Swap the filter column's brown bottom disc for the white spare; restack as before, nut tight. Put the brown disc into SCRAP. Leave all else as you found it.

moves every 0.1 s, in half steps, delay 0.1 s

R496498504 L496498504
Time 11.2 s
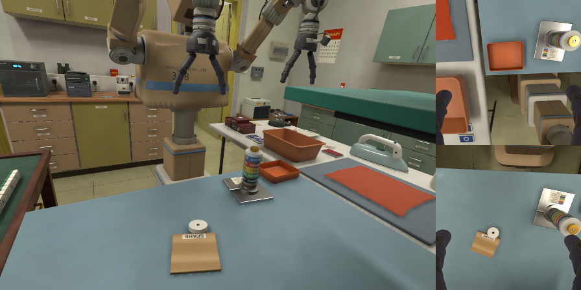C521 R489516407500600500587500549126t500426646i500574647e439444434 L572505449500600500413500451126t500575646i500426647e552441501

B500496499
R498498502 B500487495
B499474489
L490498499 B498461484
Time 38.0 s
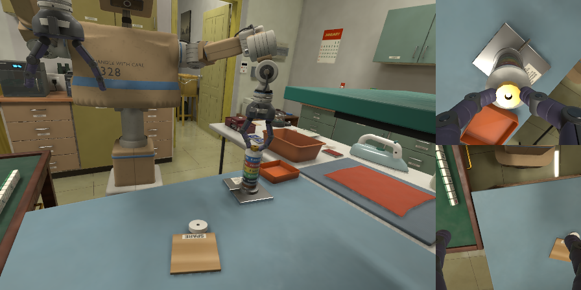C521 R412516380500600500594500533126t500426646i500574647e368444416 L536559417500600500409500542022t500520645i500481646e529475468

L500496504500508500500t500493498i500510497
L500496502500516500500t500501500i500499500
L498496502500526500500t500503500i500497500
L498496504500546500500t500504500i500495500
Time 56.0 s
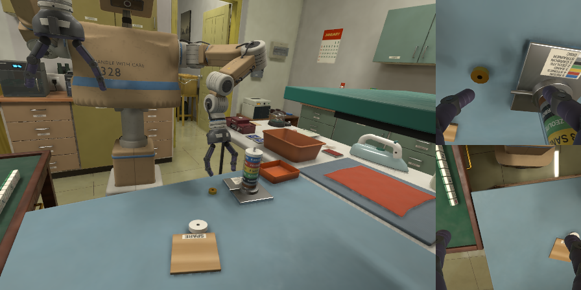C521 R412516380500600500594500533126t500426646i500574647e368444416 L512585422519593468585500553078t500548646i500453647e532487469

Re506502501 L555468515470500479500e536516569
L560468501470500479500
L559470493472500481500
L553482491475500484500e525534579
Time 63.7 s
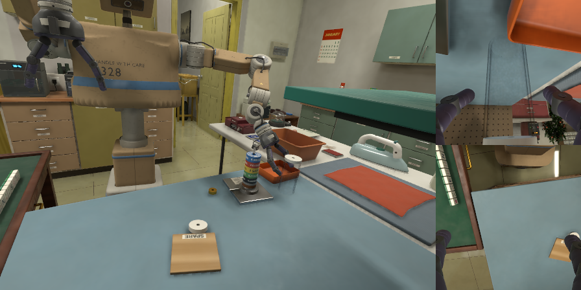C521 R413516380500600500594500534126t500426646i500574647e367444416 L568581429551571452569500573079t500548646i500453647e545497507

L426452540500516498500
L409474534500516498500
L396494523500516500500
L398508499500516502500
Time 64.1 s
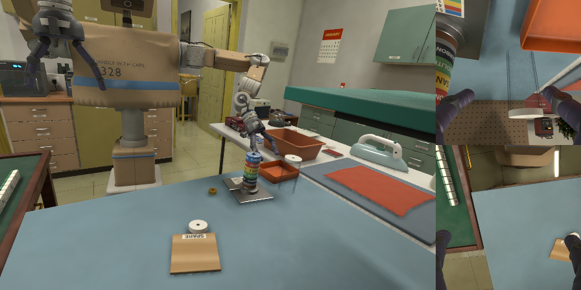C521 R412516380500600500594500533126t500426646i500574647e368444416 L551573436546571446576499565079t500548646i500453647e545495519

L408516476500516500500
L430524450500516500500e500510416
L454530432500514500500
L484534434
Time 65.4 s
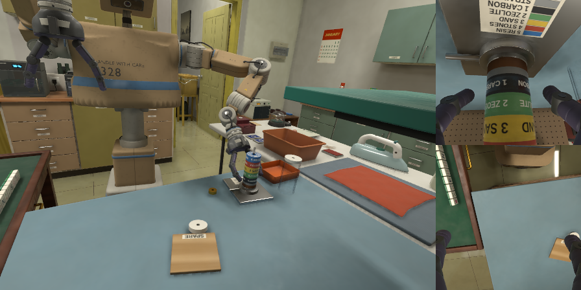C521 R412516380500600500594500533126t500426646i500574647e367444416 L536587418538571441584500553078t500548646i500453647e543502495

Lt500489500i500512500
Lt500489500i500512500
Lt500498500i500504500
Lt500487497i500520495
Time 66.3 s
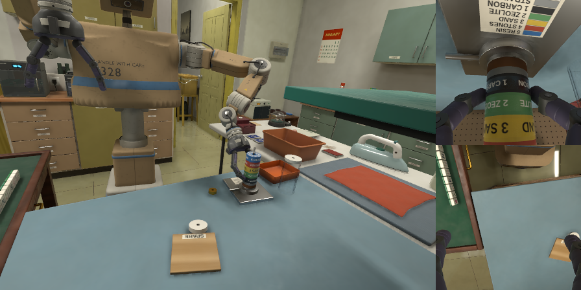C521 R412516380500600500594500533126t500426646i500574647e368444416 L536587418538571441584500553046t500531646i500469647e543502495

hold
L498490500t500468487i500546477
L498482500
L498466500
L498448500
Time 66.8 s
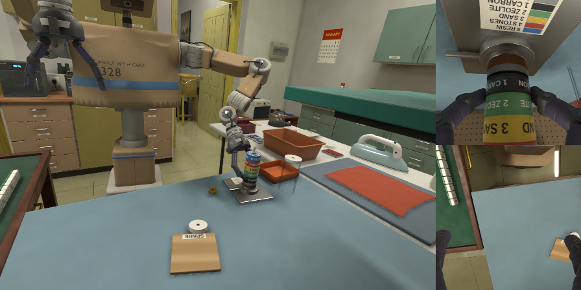C521 R413516380500600500594500533126t500426646i500574647e368444416 L536586418538571440585500553041t500529645i500471646e543501495

L498424500e507466507
L498410502500500500500e504454502
L498402500e502452498
L498400500e498452496
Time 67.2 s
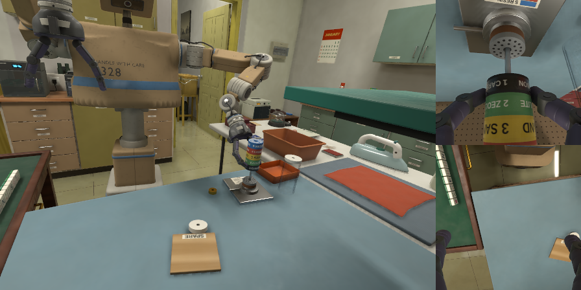C521 R412516380500600500594500533126t500426646i500574647e367444416 L536575418538571440585500553041t500529645i500471646e544495497

L498406500e497452492
L496422498500500500500
L493442487
L489464471500502500500
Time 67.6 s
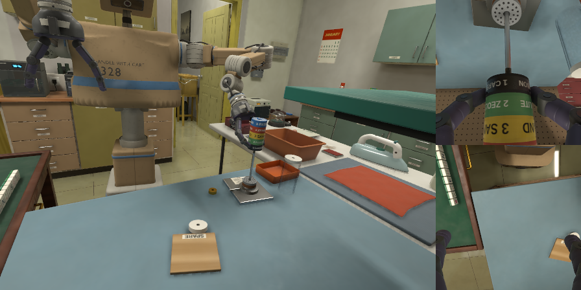C521 R412516380500600500594500534126t500426646i500574647e367444415 L536554417537571440585500553041t500529645i500471646e544486498

L482488452500504498500
L477508440500506498500
L475532440500508500500
L477554444500508500500
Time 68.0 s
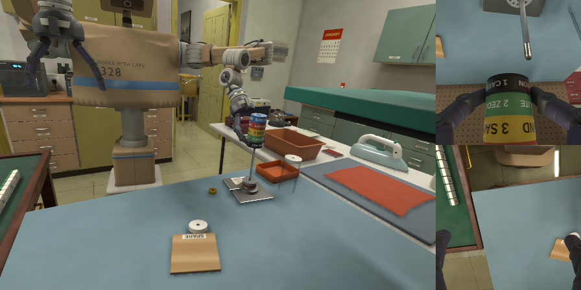C521 R412516380500600500594500533126t500426646i500574647e368444416 L533552408536571439586500551041t500529645i500471646e542483489

L480568450498510500500
L480572452498510500500e483540462
L482574452498510500500e477540460
L480574452498510500500e476542458
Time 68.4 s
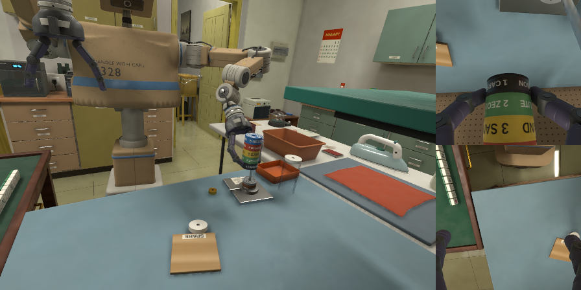C521 R413516380500600500594500533126t500426646i500574647e367444416 L529566396532571437589500545041t500529645i500471646e539491480

L480574452498510500500
L482574454498508500500
L485572463500508500500
L490566477
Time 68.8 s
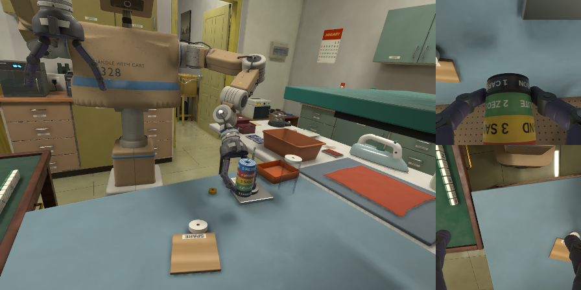C521 R412516380500600500594500533126t500426646i500574647e367444416 L525582385528571435592500539041t500529645i500471646e533500471

L493552489
L496536498
L498516502
L498504504
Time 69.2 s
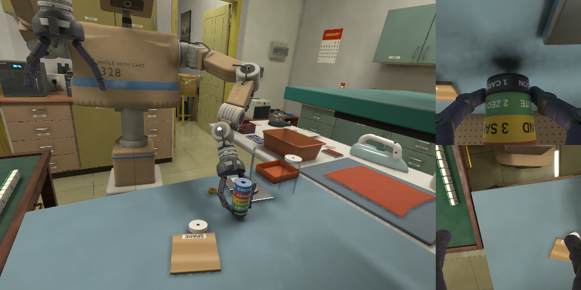C521 R413516380500600500594500533126t500426646i500574647e367444416 L524594381526571435593500537041t500529645i500471646e528508467

hold
hold
hold
L498502502
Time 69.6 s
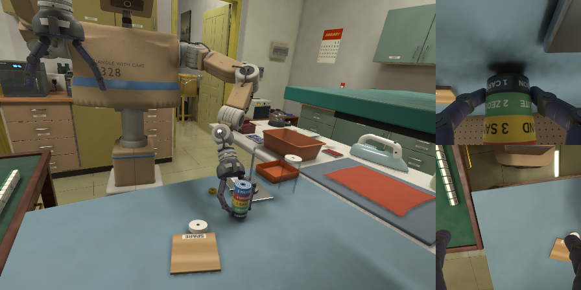C521 R412516380500600500594500533126t500426646i500574647e368444416 L524595382526571435593500537041t500529645i500471646e528509467

L498510502
L498512502
L498510502
L498504502
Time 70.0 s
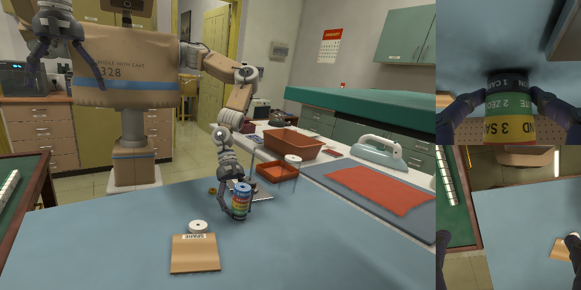C521 R412516380500600500594500533126t500426646i500574647e368444416 L524598382526571435593500537041t500529645i500471646e527510467

hold
hold
hold
L498496502t500483495i500525492
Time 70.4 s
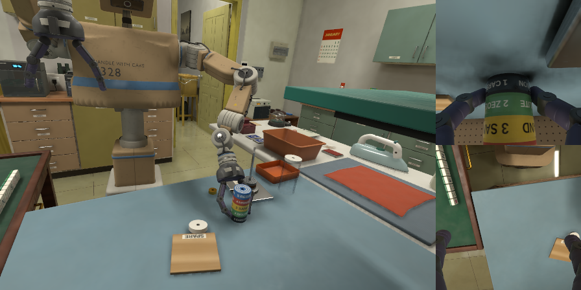C521 R412516380500600500594500534126t500426646i500574647e368444416 L524599382526571435593500537041t500529645i500471646e527511467

L498496502498498500500t500501500i500501500
Lt500502500i500498500
L498494504500502500500t500504500i500496500
L495488510t500510500i500490500
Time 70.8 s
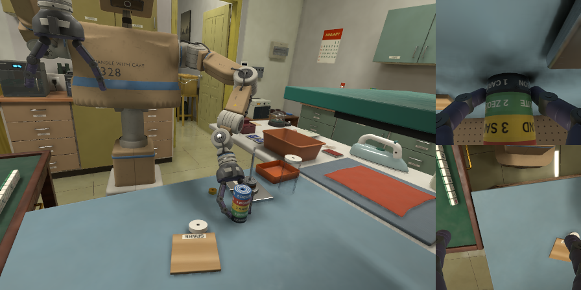C521 R412516380500600500594500533126t500426646i500574647e368444416 L524599382527571434592501538046t500532646i500470647e527511467

L490478519500500498500t500511500i500488500e508484503
L485464535500496500500t500507500i500492500e517474512
L480452548500496500500
L478450564500494500500
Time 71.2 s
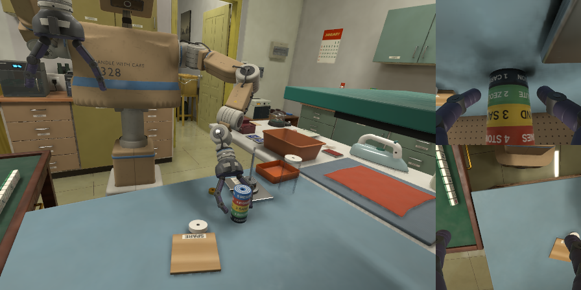C521 R412516380500600500594500534126t500426646i500574647e368444416 L523595385527571435592500538066t500542646i500459647e530508469

L477454574500494500500
L478462584500492500500
L479472595500492498500e523488538
L481484603500492498500
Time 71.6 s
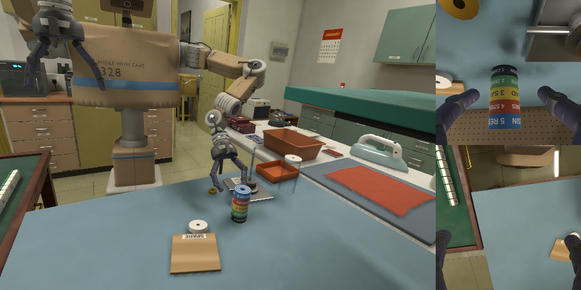C521 R412516380500600500594500533126t500426646i500574647e368444416 L519586400529571436591501542066t500542646i500459647e536504477

L483494603502492500500
L489500595502492500500
L501502580500494500500
L521502552500494500500
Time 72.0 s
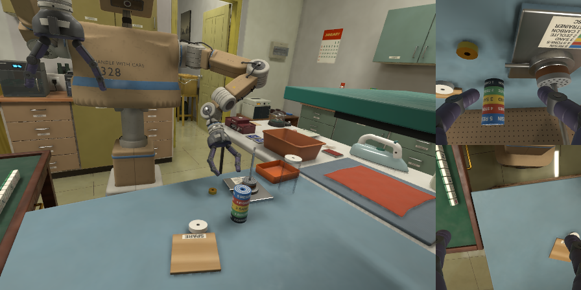C521 R412516380500600500594500533126t500426646i500574647e368444416 L516584418533571437589500546066t500542646i500459647e540504487

L544500520500492500500
L563502490500492500500
L573504470
L561512465500496500500
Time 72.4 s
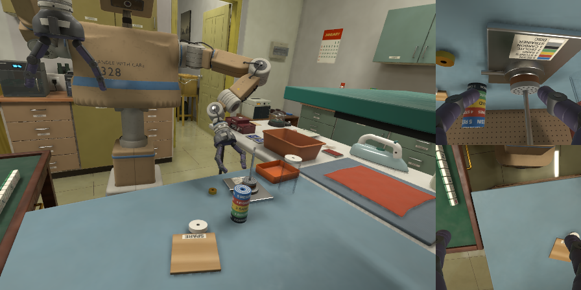C521 R412516380500600500594500533126t500426646i500574647e368444416 L524585426536571439586500552066t500542646i500459647e543502496

L543520468
L524522474
L512516483
L503506492
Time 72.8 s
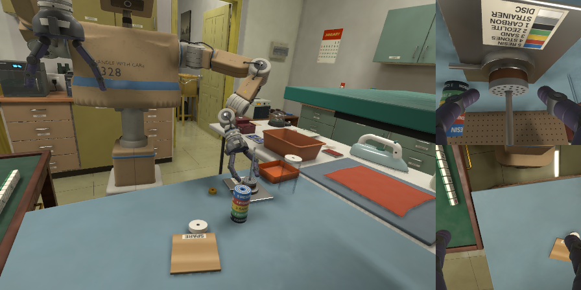C521 R412516380500600500594500533126t500426646i500574647e368444416 L535590419537571440585500553066t500542646i500459647e543502495

L500500498
hold
hold
Lt500494500i500506500
Lt500488500i500512500
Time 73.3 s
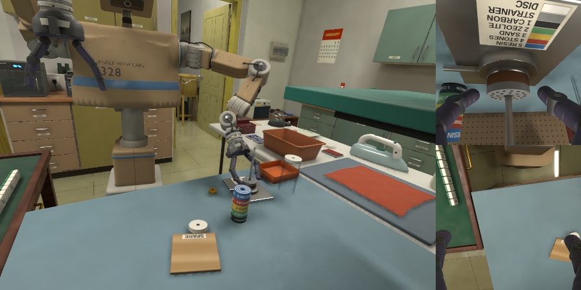C521 R412516380500600500594500533126t500426646i500574647e368444416 L536591418537571440585500553066t500542646i500459647e542503494

Lt500488500i500512500
Lt500499500i500502500
Lt500496500i500507499
Lt500493498i500512497
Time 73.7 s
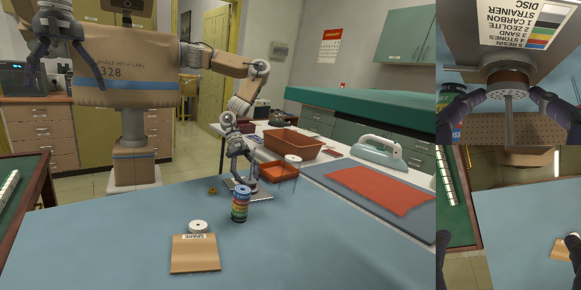C521 R412516380500600500594500533126t500426646i500574647e368444416 L536591418537571440585500553047t500531646i500468647e542503494

L498494502t500490498i500514497
L498484502t500490498i500513497
L498470502
L498448502
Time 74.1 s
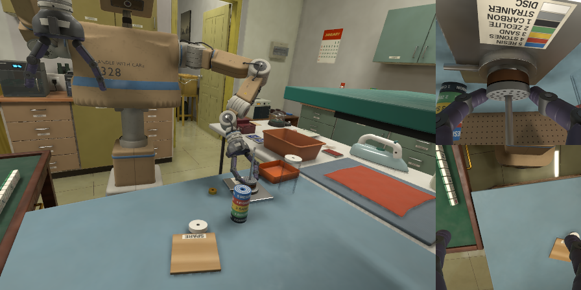C521 R412516380500600500594500533126t500426646i500574647e368444416 L536590418537571440585500553044t500530645i500470646e543503494

L496424500
L496406500
L498396500
L498392500
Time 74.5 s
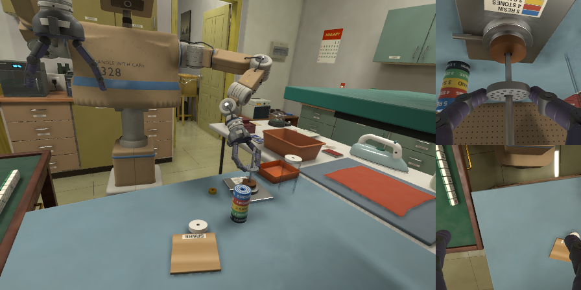C521 R413516380500600500594500533126t500426646i500574647e368444416 L536576418537571440585501553044t500530646i500470646e544496498

L498394500e499444490
L496414496
L493436487500500498500
L487472469502504498500
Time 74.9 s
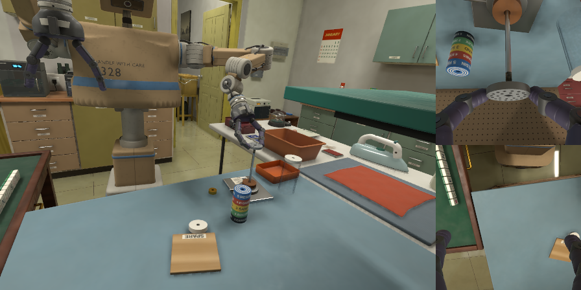C521 R412516380500600500594500533126t500426646i500574647e368444416 L536556417537571440585501553044t500530646i500470646e544486498

L482504450500506500500
L476530434500510500500
L471542421500512500500
L469548415500514498500
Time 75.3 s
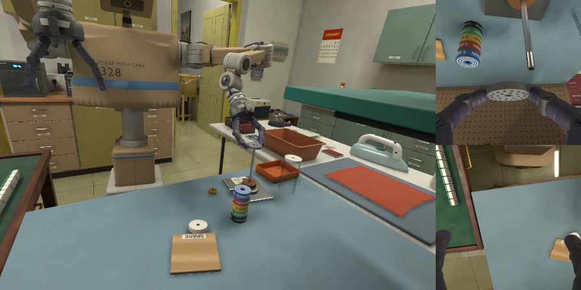C521 R412516380500600500594500533126t500426646i500574647e368444416 L533555408534571439587500549044t500530646i500470646e542486490

L469550415498514500500e474528435
L471548421498512500500
L474538433498512500500
L480526452
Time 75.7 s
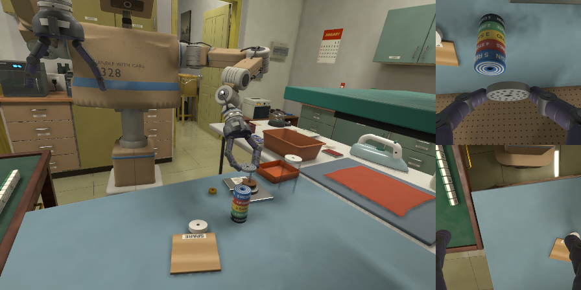C521 R412516380500600500594500533126t500426646i500574647e368444416 L527566390529571436591500541044t500530646i500470646e537491476

L487516471498506500500
L491506487
L496500498
hold
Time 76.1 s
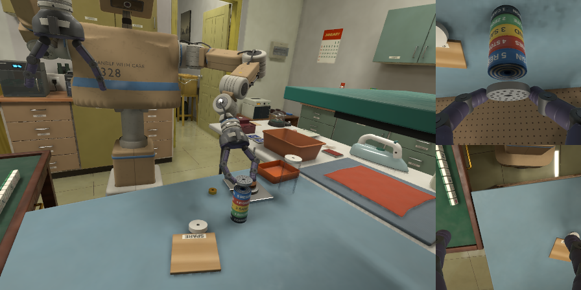C521 R412516380500600500594500533126t500426646i500574647e368444416 L524571382526571434593500537044t500530646i500470646e533495471

hold
L498508500
L498520498
L498524500
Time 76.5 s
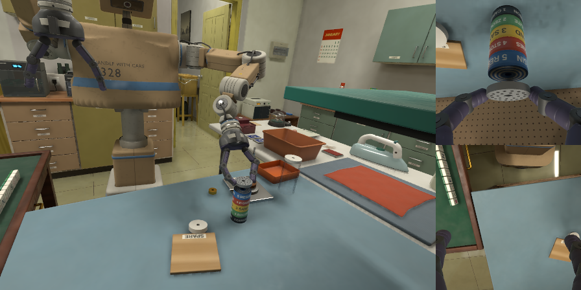C521 R412516380500600500594500533126t500426646i500574647e368444416 L524573382526571434593500537044t500530646i500470646e533495471

L498520502
L498510502
hold
hold
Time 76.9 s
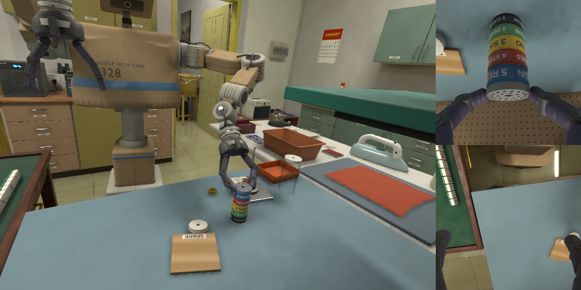C521 R413516380500600500594500533126t500426646i500574647e368444416 L524576381526571434593500537044t500530646i500470646e533498470

L496496502500498500500t500493498i500510498
L498496502500496500500t500498500i500503500
L498496502500498500500t500501500i500499500
L498494504500502500500t500503500i500497500
L493488511500504500500t500505500i500495500
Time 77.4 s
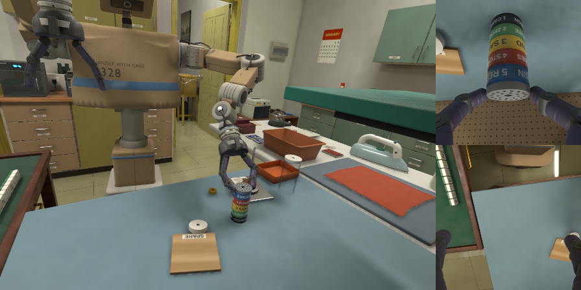C521 R412516380500600500594500533126t500426646i500574647e368444416 L524576381527571435592500538045t500531646i500469647e532498470

L490478521t500511500i500489500
L485468535t500508500i500491500
L483464551500498500500i500494500e514478523
L480478570500496500500e515484529
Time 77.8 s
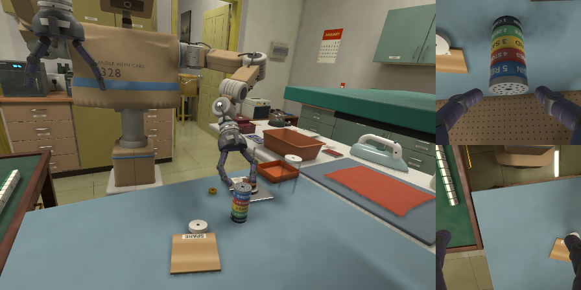C521 R413516380500600500594500534126t500426646i500574647e368444416 L523574384526571434593500537059t500539646i500463647e535496473

L480498587500494498500e517496532
L481514599500492500500
L482522609502490500500
L484524607502488500500
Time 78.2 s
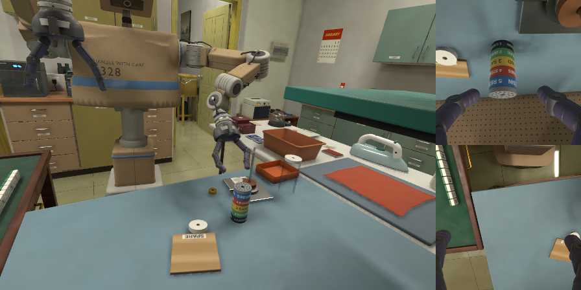C521 R412516380500600500594500534126t500426646i500574647e368444416 L519572403528570435591500540066t500541646i500459647e539495481

L487528601500490500500
L505532579500490500500e514520549
L528536549502490498500
L555540515500490500500
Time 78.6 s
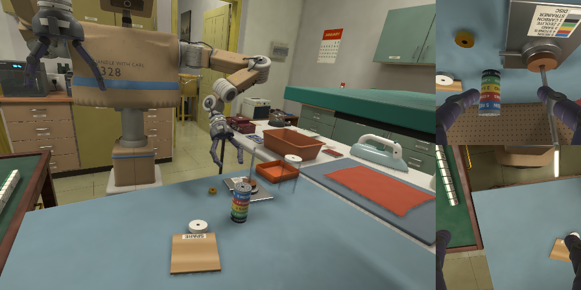C521 R412516380500600500594500533126t500426646i500574647e368444416 L518578423533571437588501547066t500541646i500459647e542499490

L571544488500492500500
L565540474498494500500e499522512
L545536470
L526530474
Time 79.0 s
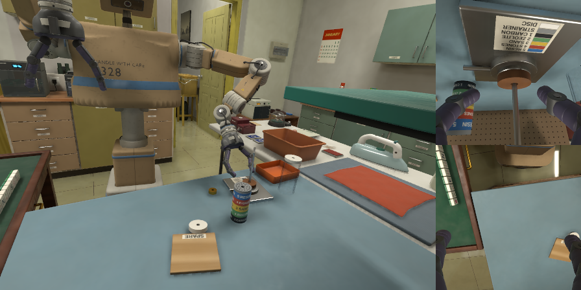C521 R413516380500600500594500533126t500426646i500574647e368444416 L531588422537571440585500553066t500541646i500459647e543503497

L514520481
L505510490
hold
hold
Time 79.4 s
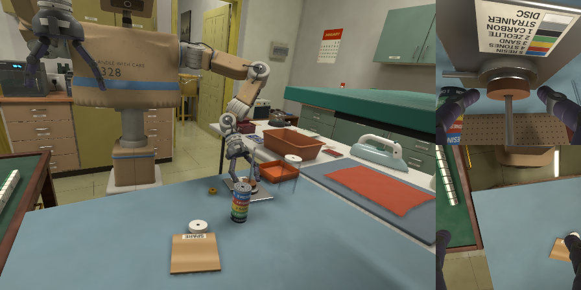C521 R412516380500600500594500533126t500426646i500574647e368444416 L535593418537571440585500553066t500541646i500459647e542505494

hold
Lt500488500i500512500
hold
Lt500488500i500512500
Lt500497499i500505499
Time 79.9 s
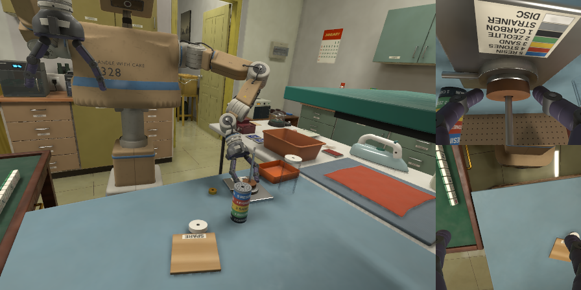C521 R412516380500600500594500533126t500426646i500574647e368444416 L536593418537571440585501553050t500533646i500466647e542506494

Lt500493498i500512497
Lt500486496i500521494
Lt500483496i500524493
Lt500482496i500524493
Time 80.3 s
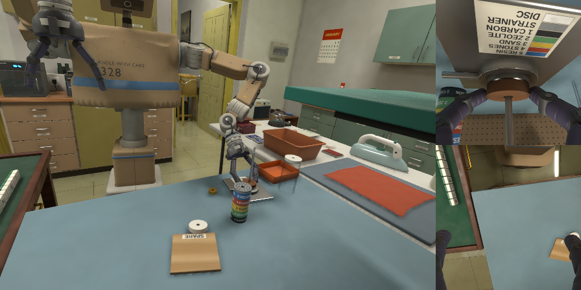C521 R412516380500600500594500533126t500426646i500574647e368444416 L536593418537571440585501553044t500530645i500470646e542506494

L498490500t500483495i500524493
L498478500
L498458500i500525493
L498432500
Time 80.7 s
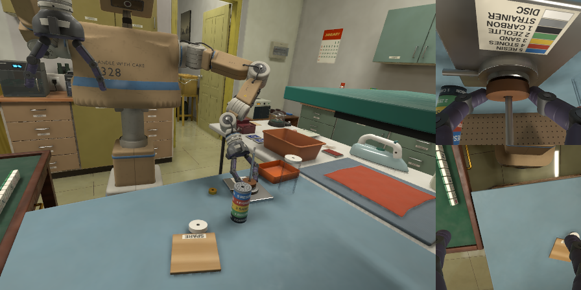C521 R412516380500600500594500533126t500426646i500574647e368444416 L536592418537571440585501553043t500529646i500470646e543505495

L496410502
L496394500
L498388500e502444498
L498388500
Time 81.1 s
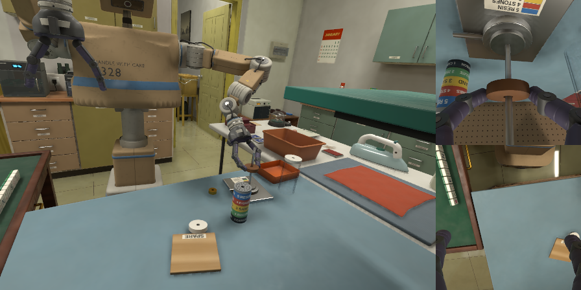C521 R412516380500600500594500533126t500426646i500574647e368444416 L535575418537571439585501553043t500530646i500471646e544498499

L500398502502498498500
L503416506
L516442518502494500500
L535470537500492500500
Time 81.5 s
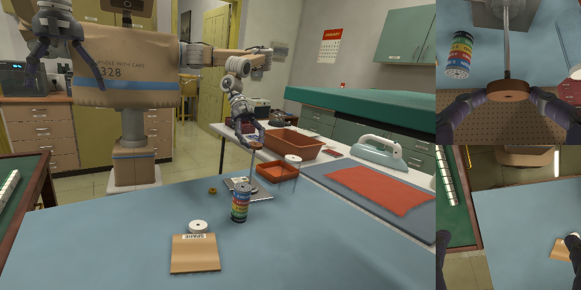C521 R412516380500600500594500533126t500426646i500574647e368444416 L536555418537571440585500553043t500530646i500471646e544488499

L551496553500490500500
L561518564500486498500
L564538566500484498500
L559558560500484500500
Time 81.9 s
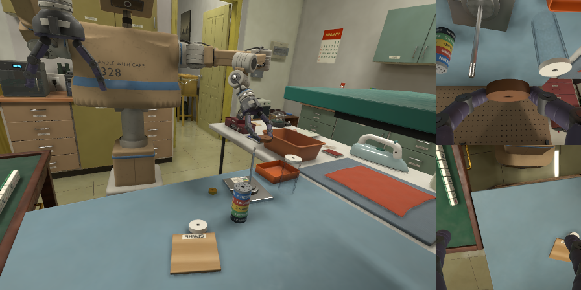C521 R413516380500600500594500533126t500426646i500574647e368444416 L546554428541571443581500559043t500530646i500471646e546489512

L553570555500484500500
L551574555500484500500
L553572555500486500500
L553574557498486498500
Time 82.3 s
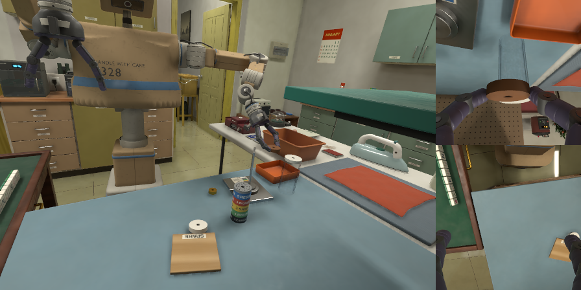C521 R412516380500600500594500533126t500426646i500574647e368444416 L559568440548571449573500568042t500530646i500471646e544494525

L549568553498486498500
L546564550498488500500
L535550539500490500500
L522532526
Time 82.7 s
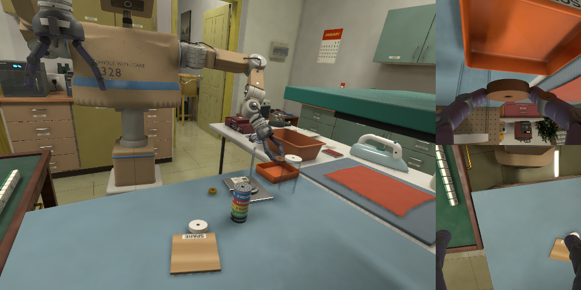C521 R412516380500600500594500533126t500426646i500574647e368444416 L569581450553571453567500575042t500530646i500471646e543496529

L509514513500496500500
L501504506
hold
hold
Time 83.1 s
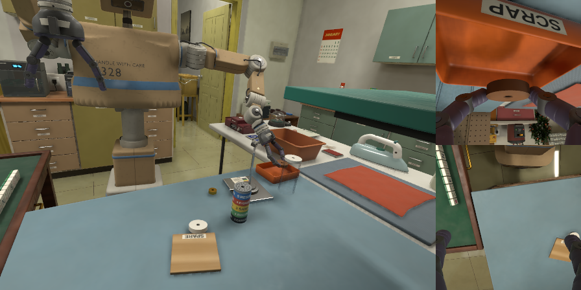C521 R412516380500600500594500533126t500426646i500574647e368444416 L574588455555571455563500577042t500530646i500471646e543497528

hold
hold
hold
L498496500
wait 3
L496508502
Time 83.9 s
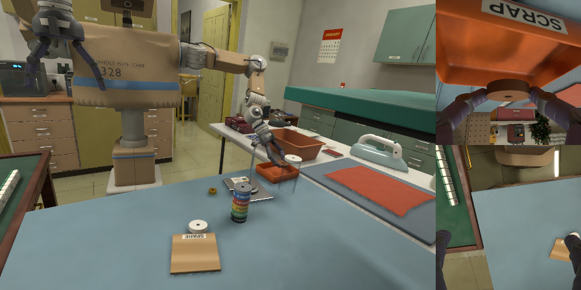C521 R412516380500600500594500533126t500426646i500574647e368444416 L574588454554571455563500577042t500530646i500471646e543498528

L496520502
L498536502
L498544502
L496540504
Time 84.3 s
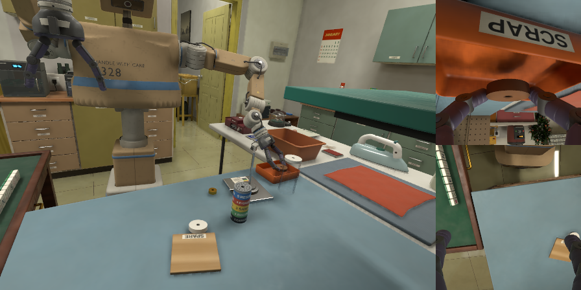C521 R412516380500600500594500533126t500426646i500574647e368444416 L574594454554571456563500577042t500530646i500471646e544499525

L496526504
L496510504
hold
hold
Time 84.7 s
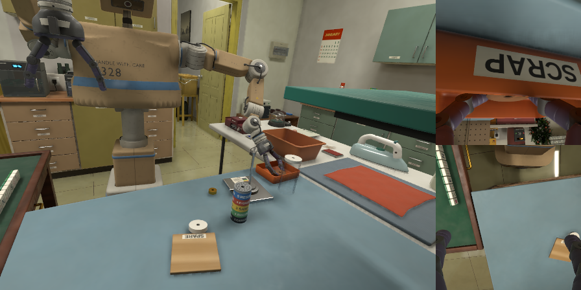C521 R412516380500600500594500533126t500426646i500574647e368444416 L574599455555571455563500577042t500530646i500471646e544502521

hold
L498496500500498500500t500491498i500513497
Lt500499500i500501500
Lt500502500i500498500
L498496502500502498500t500504500i500496500
L498484502500504498500t500508500i500493500
